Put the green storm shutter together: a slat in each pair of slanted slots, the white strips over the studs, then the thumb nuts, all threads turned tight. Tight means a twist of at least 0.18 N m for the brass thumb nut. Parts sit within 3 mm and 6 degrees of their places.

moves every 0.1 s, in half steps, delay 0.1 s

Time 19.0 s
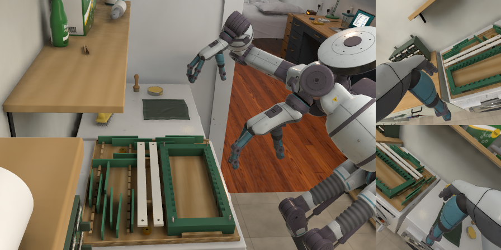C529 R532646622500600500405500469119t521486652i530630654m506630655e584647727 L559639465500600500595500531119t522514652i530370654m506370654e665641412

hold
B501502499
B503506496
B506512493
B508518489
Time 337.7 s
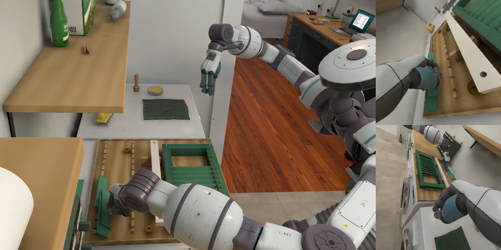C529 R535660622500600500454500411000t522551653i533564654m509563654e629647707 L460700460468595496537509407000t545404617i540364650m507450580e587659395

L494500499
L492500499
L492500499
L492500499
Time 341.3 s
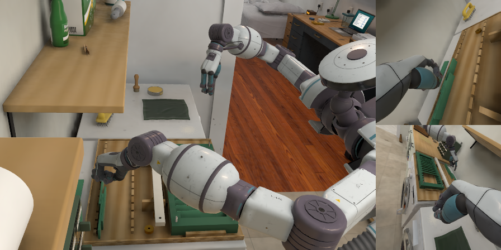C529 R535660622500600500454500411000t522551653i533564654m509563654e629646707 L452683476479598493581513443000t545404617i540364650m507450580e579643402

L485492539508464497500
L485492539508464497500e474480533
L485492539506464497500
L485492537507464495500
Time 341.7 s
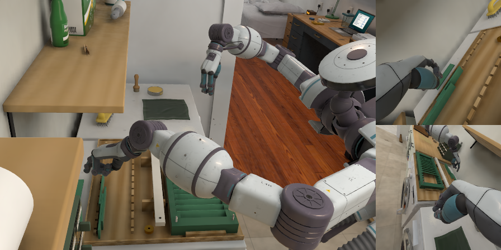C529 R535660622500600500454500411000t522551653i533564654m509563654e629646707 L449682485484599495594514468000t545404617i540364650m507450580e574640409

L485492537509464495500
L485492537506464497500
L486492533506468497500e473486543
L488494531506472497500e477486540
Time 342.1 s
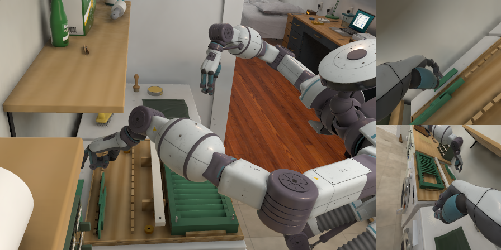C529 R535660622500600500454500411000t522551653i533564654m509563654e629647707 L446680493489599497599511496000t545404617i540364650m507450580e567637418

L491496521504480498500e482492530
L496496514502488498500e490494519
L498500504
hold
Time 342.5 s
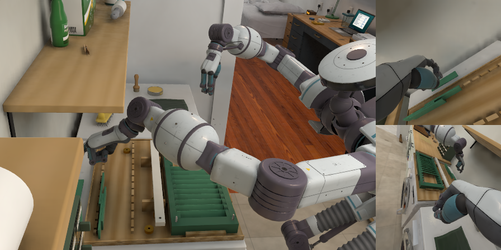C529 R535660622500600500454500411000t522551653i533564654m509563654e629647707 L444679498491600499599509512000t545404617i540364650m507450580e563635425

hold
hold
Lt500502503m500501501
Lt498519519i497501502m500503514
Lt491558537i494505503m500487549
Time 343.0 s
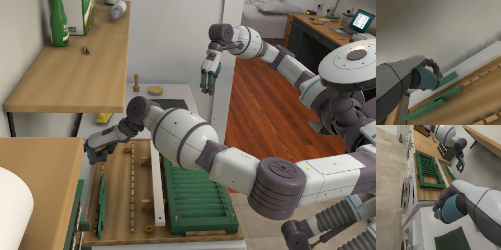C529 R535660622500600500454500411000t522551653i533564654m509563654e629647707 L444679498491600499599509512000t545405619i540364650m507450581e563635425

Lt486589534i491509504m499448569
Lt481582518i493505502m499421557
Lt485553502m499433527
Lt490529495m499464504
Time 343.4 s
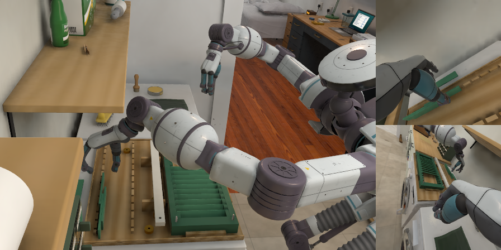C529 R535660622500600500454500411000t522551653i533564654m509563654e629647707 L444679498491600499599509512090t529492656i531371653m507393654e563635425

Lt495515496m499487499
Lt498510498
Lt499497500i500507501m500503500
Lt499490501i500510501m500508500
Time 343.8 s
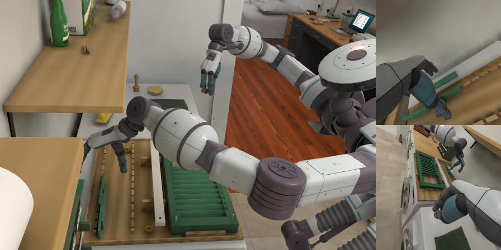C529 R535660622500600500454500411000t522551653i533564654m509563654e629647707 L444679498491600499599509512119t522513652i530370653m506371654e563635425

L500502500t500486501i500512501m500512500
L500504500t500488500i500511500m500512500
L500504500t500489500i500511500m500511500
L500504500t500489500i500511500m500511500
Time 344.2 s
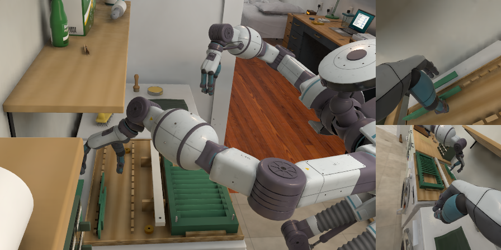C529 R535660622500600500454500411000t522551653i533564654m509563654e629647707 L444679498491600499599509512092t522497653i530385654m506384654e563636425

L500504500t500489500i500511500m500511500
L500504500t500489500i500511500m500511500
L500504500t500489500i500511500m500511500
L500506500t500490500i500511500m500511500
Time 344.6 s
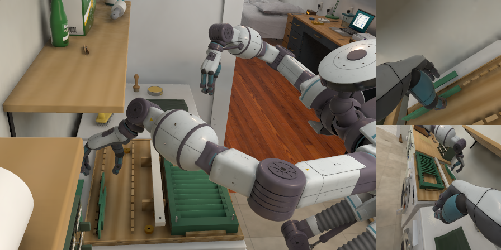C529 R535660622500600500454500411000t522551653i533564654m509563654e629647707 L444680498491600499599509512066t522485653i530399654m506398654e563636425

L500506500t500491500i500511500m500511500
L500506500t500492500i500511500m500511500
L500504500t500491500i500511500m500511500
L502504500t500491500i500511500m500512500
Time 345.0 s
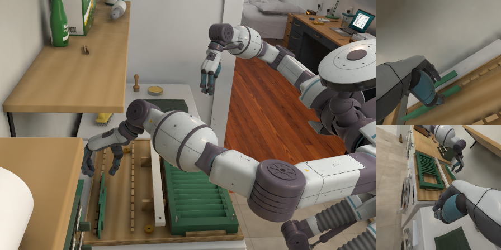C529 R535660622500600500454500411000t522551653i533564654m509563654e629647707 L444681498491600499599509512041t521474653i530413654m506411654e563637425

L502506500t500490500i500507500m500511500
L500506500t500491500i500505500m500505500
L500506500t500496500i500503500m500503500
L500506500t500496500
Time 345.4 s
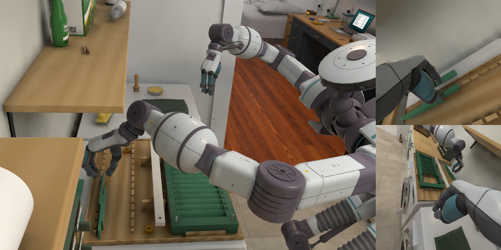C529 R535660622500600500454500411000t522551653i533564654m509563654e629647707 L444682498491600499599509512020t522463653i530422655m506423654e563637425

L500506500t500498499i500502499m500502499
L500504500t500494498i500505499m500503499
L500504500t500499500i500501500m499500500
L500504500t500497499i500502500m500501500
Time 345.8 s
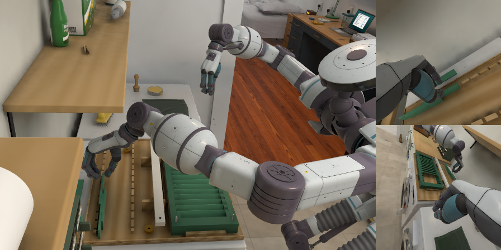C529 R535660622500600500454500411000t522551653i533564654m509563654e629647707 L444683498491600499599509512013t522459652i530426654m506425654e563638425

L500506500t500494499i500502499m500501500
Lt500502501i500498501m500499501
L500504500
L500504500i500497501
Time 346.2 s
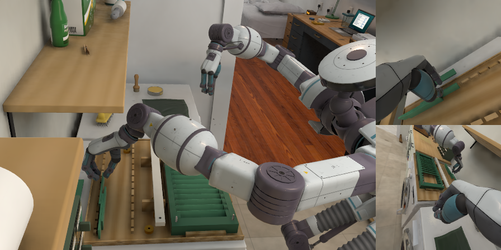C529 R535660622500600500454500411000t522551653i533564654m509563654e629647707 L444684498491600499599509512011t522457652i530426654m506425654e563638425

L500504500
L500504500
hold
L500504500
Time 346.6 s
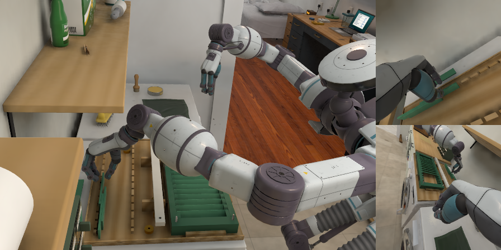C529 R535660622500600500454500411000t522551653i533564654m509563654e629647707 L444685498491600499599509512016t522460653i530424655m505424655e563639425

hold
L500504500
hold
L500502500
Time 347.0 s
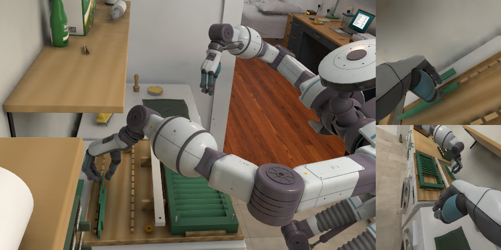C529 R535660622500600500454500411000t522551653i533564654m509563654e629647707 L444686498491600499599509512016t522460653i530424655m505424655e563639425

L500502500
hold
L500502500
hold
hold
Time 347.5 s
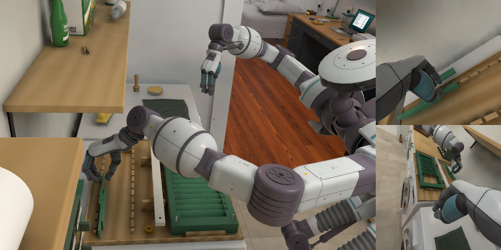C529 R535660622500600500454500411000t522551653i533564654m509563654e629647707 L444687498491600499599509512016t522460653i530424655m505424655e563640425

hold
L500512502
L500522502498498500500e500502502
L500532502e498506504
L500532502500500500500e498512502
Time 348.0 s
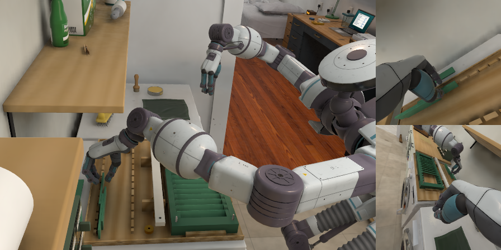C529 R535660622500600500454500411000t522551653i533564654m509563654e629647707 L444689498491600499599509513016t522460653i530424655m505424655e563640425

L500522500
hold
L500498500
hold
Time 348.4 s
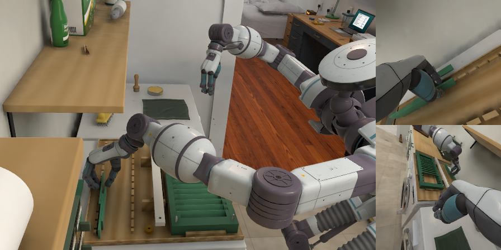C529 R535660622500600500454500411000t522551653i533564654m509563654e629646707 L444693498492600499599509513016t522460653i530424655m505424655e562642425

hold
hold
Lt500495500i500503500m500504500
L500500500t500494500i500505500m500506500
Lt500494500i500505500
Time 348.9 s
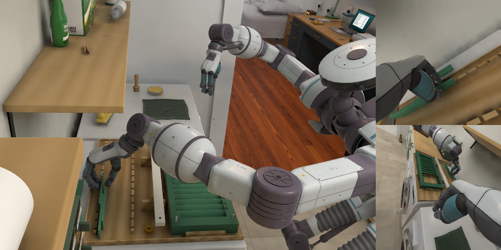C529 R535660622500600500454500411000t522551653i533564654m509563654e629646707 L444693498491600499599509513015t522460654i530424655m505424655e562642425

Lt500494500i500505500m500506500
Lt500495500i500505500m500506500
Lt500500499i500505500m500501500
Lt500494498i500503499m501503498
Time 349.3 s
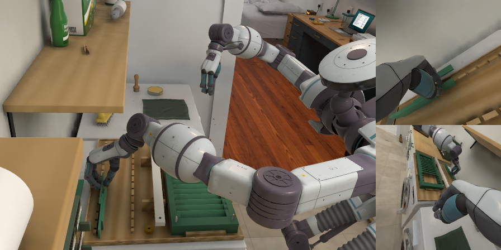C529 R535660622500600500454500411000t522551653i533564654m509563654e629646707 L444693498491600499599509513003t522454654i530430655m505431656e562642425

Lt501484495i500508497m501505497
Lt502475491i499512494m501508496
Lt503474490i499515494m500509496
Lm500510496
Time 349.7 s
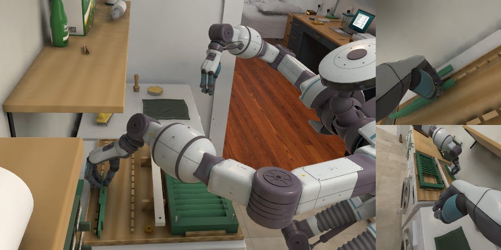C529 R535660622500600500454500411000t522551653i533564654m509563654e629646707 L444693498491600499599509513001t522453653i530432655m506431655e562642425

hold
Li500515493
hold
L500498500
L500492500
L500486500
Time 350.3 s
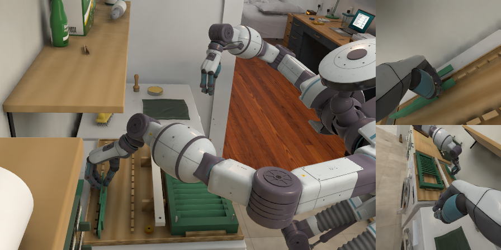C529 R535660622500600500454500411000t522551653i533564654m509563654e629646707 L444693498492600499599509512000t522452653i530432654m505432655e562642425

L498480500
L498476500
L498472500
L498470500
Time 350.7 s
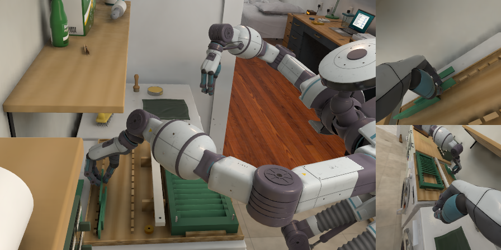C529 R535660622500600500454500411000t522551653i533564654m509563654e629646707 L444689498491600499599509512000t522452653i530432654m505432655e562640425

L498468500
L502462502500502500500e500476504
L511456507498504500500e504472498
L528460518497512496500e507476495
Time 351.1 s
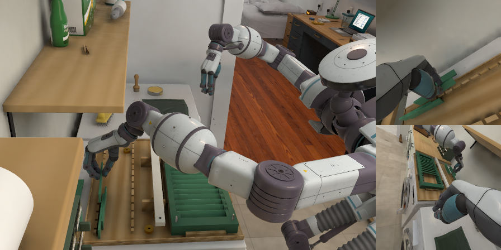C529 R535660622500600500454500411000t522551653i533564654m509563654e629646707 L444682498492600499599509512000t522452653i530431654m505432655e562637426

L549480530493524491500e509484489
L560488538491532489500e507486491
L566498540490536487500e507490491
L567498542490536487500e507494491
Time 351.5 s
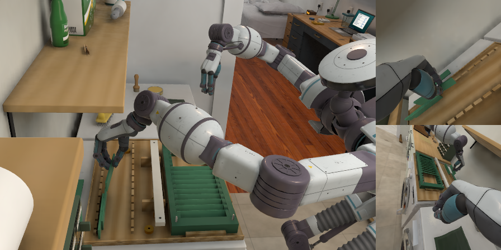C529 R535660622500600500454500411000t522551653i533564654m509563654e629646707 L454676504496600495600504496000t522452653i530431654m505432655e564633424

L567500542492534487500e505492495
L567500542492534487500
L568496540490534487500
L569500543490534487500
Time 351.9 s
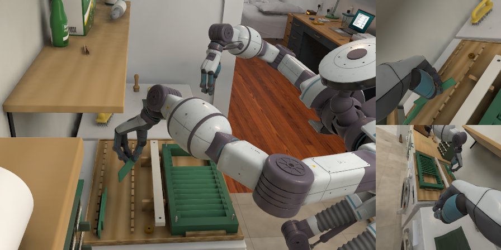C529 R535660622500600500454500411000t522551653i533564654m509563654e630646707 L468676513502599487595494470000t522452653i530431654m505432655e565631422

L567498544492536487500e497490508
L567498542492536487500e497490508
L569498543492534487500e492492515
L569500543490534485500e492494515
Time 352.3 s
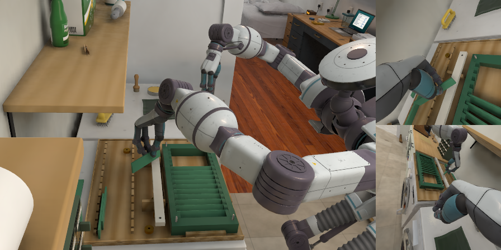C529 R535660622500600500454500411000t522551653i533564654m509563654e629646707 L484675521506598479583484447000t522452653i530431654m505432655e565629424

L569498543490534487500e489492521
L569500545490534487500e489494521
L569498545492534487500e487492527
L569498543492534487500e487494527
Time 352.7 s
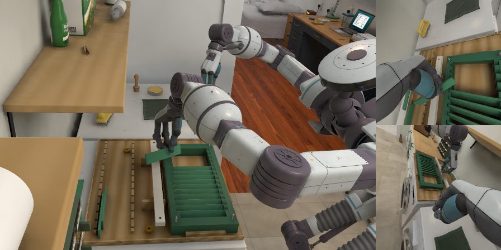C529 R535660622500600500454500411000t522551653i533564654m509563654e629647707 L499675530508595469565472430000t522452653i530431654m505432655e563627427

L569500545490534487500e484494530
L567500542490534487500e482494536
L567502542490534487500e481498538
L558512533490534487500i499515494m501510494e484504532
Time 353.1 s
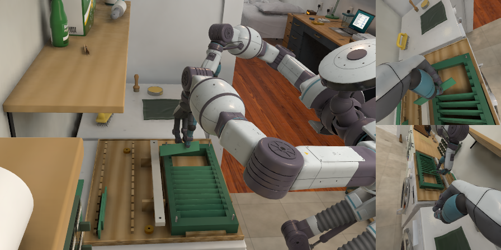C529 R535660622500600500454500411000t522551653i533564654m509563654e629647707 L514675539507592460542461418000t522452653i530431654m505432655e560626434

L544528521492534487500e484514528
L525538509492528487500
L512540499493522491500
L504530497497514494500
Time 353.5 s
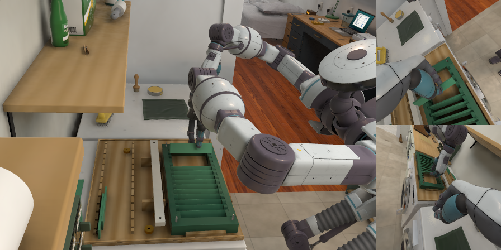C529 R535660622500600500454500411000t522551653i533564654m509563654e629647707 L524680544504588452518453414000t522452653i529431654m505432654e557628440

L500514498
hold
hold
hold
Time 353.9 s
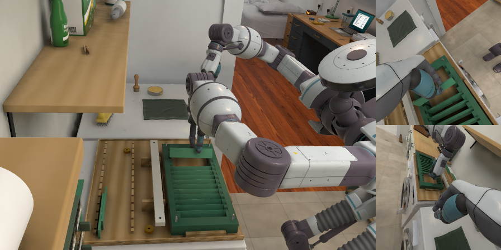C529 R535660622500600500454500411000t522551653i533564654m509563654e629647707 L524684543503587451511451414000t522452653i529431654m505432654e556631440

L500500500
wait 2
L500502500496504500500t502476490m501509496
L500506500494508497500
L498508500493508495500
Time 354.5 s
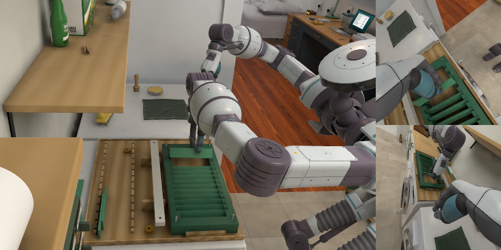C529 R535660622500600500454500411000t522551653i533564654m509563654e629647707 L524684543503587450510450414000t522452653i529431654m505432654e556631441

L498508500494506497500
L500508498496504500500
L503508494
L503508494
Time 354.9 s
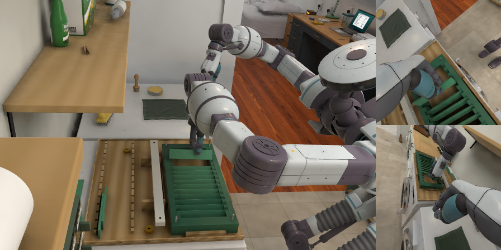C529 R535660622500600500454500411000t522551653i533564654m509563654e629647707 L524685543502584446505446416000t522452653i529431654m505432654e555631443

L505506495
L503508494500498496500
L499512492501496494500
L498518486501496494500
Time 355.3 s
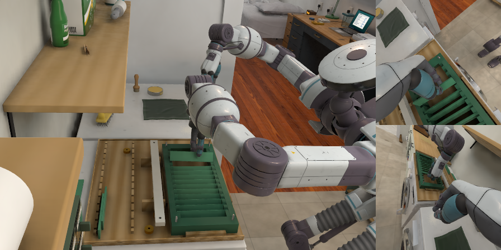C529 R535660622500600500454500411000t522551653i533564654m509563654e629647707 L525687541503584446504446416000t522452653i529431654m505432654e555633442

L500522482e506508483
L500526482
L502524482
L501516488
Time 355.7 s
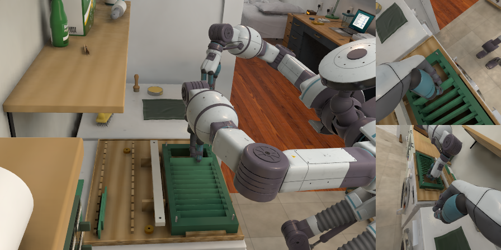C529 R535660622500600500454500411000t522551653i533564654m509563654e630646707 L524691538506584447504446416000t522452653i529431654m505432654e556635439

hold
hold
hold
hold
Lt501482494i500512496m501507497
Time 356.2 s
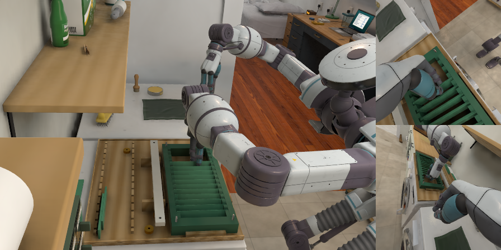C529 R535660622500600500454500411000t522551653i533564654m509563654e630646707 L525693537506584447504446416000t522452653i529431654m505432654e557636438

Lt500494498i500504499m500502499
Lt500501500i500499500m500499500
hold
Lm500499500
Lt500500499i500499500
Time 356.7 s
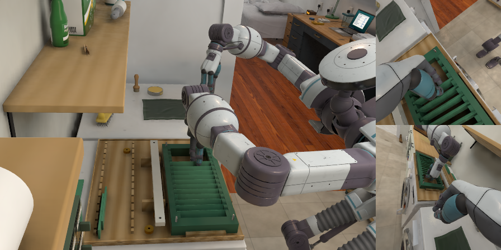C529 R535660622500600500454500411000t522551653i533564654m509563654e630646707 L525693537506584447504446416003t522454653i530430655m505431655e557636438

Lt500502500i500497500m500497500
Lt500507499i500493499m500492499
Lt500507500i500494500m500493500
Lt500505500i500497500m500496500
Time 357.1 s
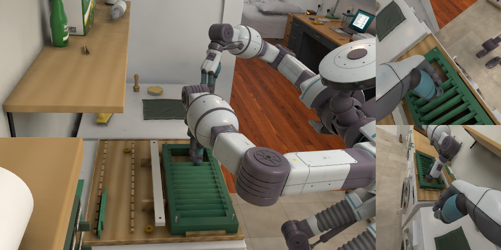C529 R535660622500600500454500411000t522551653i533564654m509563654e630646707 L525693537506584447504446416008t522456653i530427654m505427655e557636438

L500498502t500503501
L498482514
L497462524502498500500
L498450520504490502500t500499500
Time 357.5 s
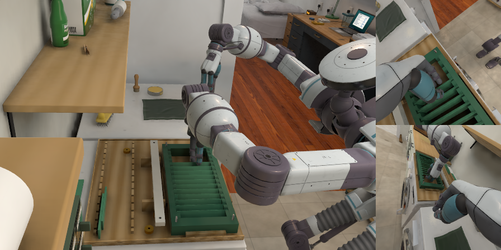C529 R535660622500600500454500411000t522551653i533564654m509563654e630646707 L525692538506584447504446416017t521461653i530423654m505423655e556636439

L493450505505480507500e509466491
L479458487507472511500
L463472473509470511500
L450488466509468511500
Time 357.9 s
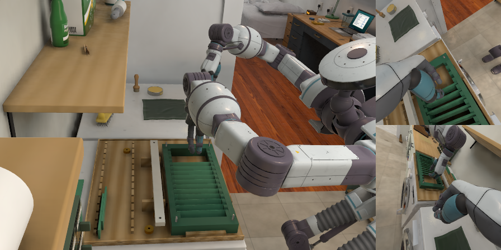C529 R535660622500600500454500411000t522551653i533564654m509563654e630646707 L522682540509587451518450415017t522461653i530423654m505423655e558629438

L442498461508466513500
L441502459508468513500e519500462
L441500459510468513500e518500464
L441498459510468513500e518502466
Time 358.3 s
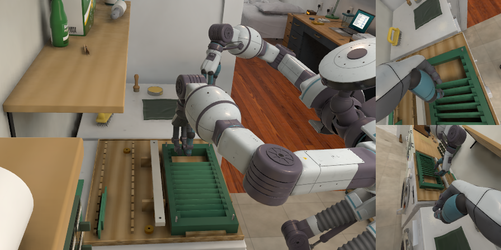C529 R535660622500600500454500411000t522551653i533564654m509563654e630646707 L511681532513591460543458420017t522461653i530423654m505423655e561630430

L441500457508468513500
L441502459508468513500
L441504459508468513500
L441502459508468513500
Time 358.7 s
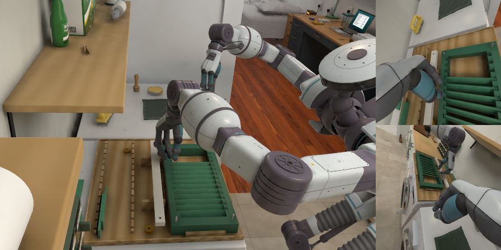C529 R535660622500600500454500411000t522551653i533564654m509563654e629646707 L498680523513594470565469431017t522461653i530423654m505423655e565631424

L443502459508468513500e513502479
L443502459508468515500m501500500e512498481
L443500459508468515500
L443500459508468513500
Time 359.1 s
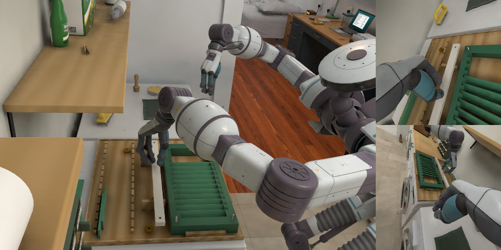C529 R535660622500600500454500411000t522551653i533564654m509563654e629647707 L485681515510597479583480447017t522461653i530423654m505423655e567632419

L442502461508466513500
L442502461508466513500e505502493
L442502461508468513500
L443502459508468515500
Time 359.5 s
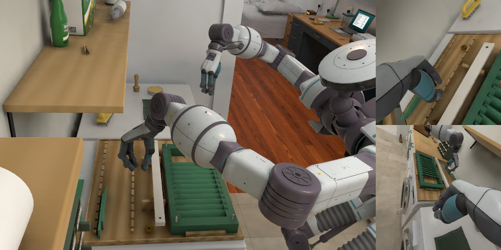C529 R535660622500600500454500411000t522551653i533564654m509563654e629646707 L472681506506599488595491469017t522460653i530423654m506423655e568633417

L443504459508468515500
L443502459506468513500
L444502461506468513500e495504505
L450506466508468513500e495504505
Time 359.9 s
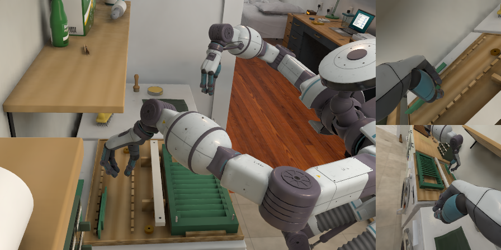C529 R535660622500600500454500411000t522551653i533564654m509563654e629646707 L459681497499600495600501493017t522460653i530423654m506423655e568636417

L457514471506472513500e493510507
L472526480503482508500e498514502
L485536490
L494528497
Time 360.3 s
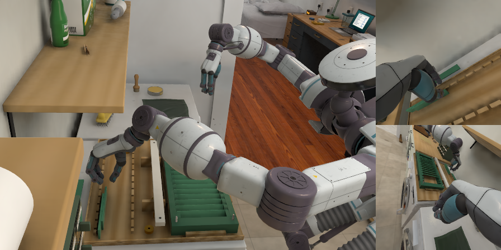C529 R535660622500600500454500411000t522551653i533564654m509563654e629646707 L449684491492600499599508513017t522460653i530423654m506423655e567637418

hold
hold
hold
hold
